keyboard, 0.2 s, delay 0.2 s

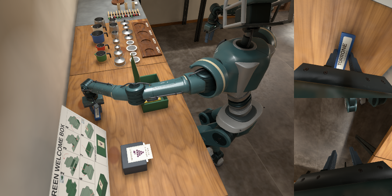R 419 710 1223, 0 100 1, -75 1 -66, 40. L -322 879 726, 0 100 1, -97 0 -25, 35. Base. Camera 1685, -2 73 68, 100 2 0

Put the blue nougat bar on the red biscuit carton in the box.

R> d17 f11 w20 L> d9 r36 w5 x3
